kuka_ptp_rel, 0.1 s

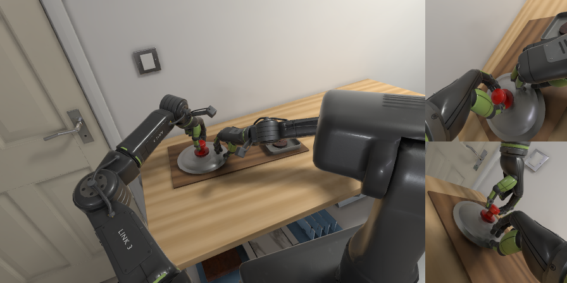R joints 101 26 -97 97 49 -41 60, 585 45 38, 36 24 -90, 73 53 43, 11, tips 15 34 124, 24 60 125, 6 60 125, -10 41 66, -22 39 59. L joints 106 30 -89 73 -92 67 -159, 621 116 78, 0 0 -100, -91 42 0, 33, tips 16 -22 124, 23 -70 125, 6 -70 125, -10 -40 59, -21 -39 53. Torso joints 222. Base. Camera -75 172 531, 83 -12 -55, -23 -96 -14

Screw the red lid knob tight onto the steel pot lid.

R: GRIP(27.8)
L: PTP_REL {A1 1.76, A2 -1.05, A3 -2.34, A4 1.64, A5 -4.13, A6 2.35, A7 12.26}
L: GRIP(38.5)
L: SET_thumb({thumb_x 0.0, thumb_y 2.7, thumb_z 0.0})
L: SET_index({index_x 0.2, index_y -2.1, index_z 0.0})
L: SET_middle({middle_x 0.0, middle_y -2.1, middle_z -0.1})
